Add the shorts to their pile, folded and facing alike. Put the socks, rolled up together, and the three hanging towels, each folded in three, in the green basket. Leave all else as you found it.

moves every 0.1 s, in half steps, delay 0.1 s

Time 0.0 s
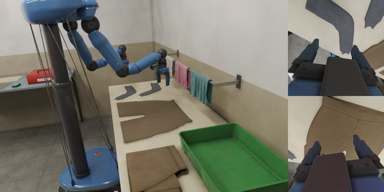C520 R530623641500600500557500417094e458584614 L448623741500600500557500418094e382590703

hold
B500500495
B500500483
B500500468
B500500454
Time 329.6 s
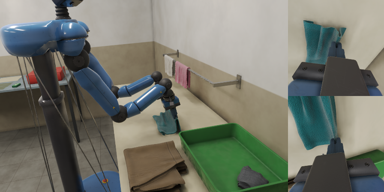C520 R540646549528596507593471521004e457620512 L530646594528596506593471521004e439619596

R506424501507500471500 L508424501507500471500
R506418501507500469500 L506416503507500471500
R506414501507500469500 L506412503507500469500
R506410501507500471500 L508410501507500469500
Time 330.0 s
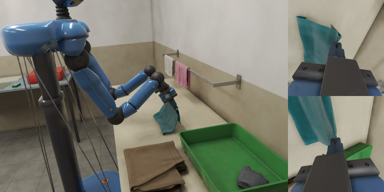C520 R542629549549586511584450519004e453622512 L532629594549587511585450519004e435621596

R508408501505502470500 L508410501507500471500
R508410501505502470500 L506410501507500471500
R506410503507500471500 L506410501507498471500
R506408501507500471500 L506408503507498473500
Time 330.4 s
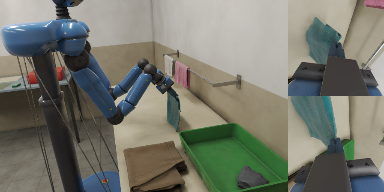C520 R543609550567573514572432515004e454621513 L533609594567573515571432516004e436620594

R504408499505500472500 L504406501507500473500
R504414501504500474500 L504414501506500475500
R504446501505500485500 L502448502503500482500
L502482500
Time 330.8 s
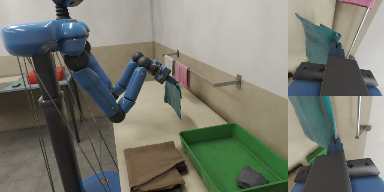C520 R544590550579559517557419512004e456620515 L534590594579559518557419513004e439619593

R500498500500500498500
L500500500
hold
hold
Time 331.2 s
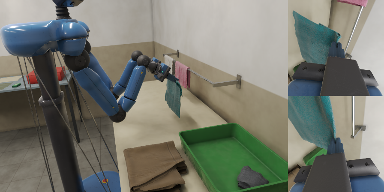C520 R544589550580558518557418512004e456620515 L534590594580558518556418513004e439619593

hold
hold
R500500500
R500500500500500498500
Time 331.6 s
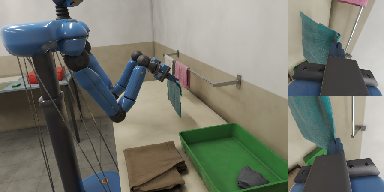C520 R544590550580558518557418512004e456620515 L534590595580558518556418513004e439619593

hold
hold
hold
hold
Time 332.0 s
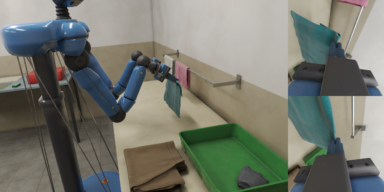C520 R544590550580557518556418512004e456620515 L534590594580558518556418513004e439619593

hold
hold
hold
hold
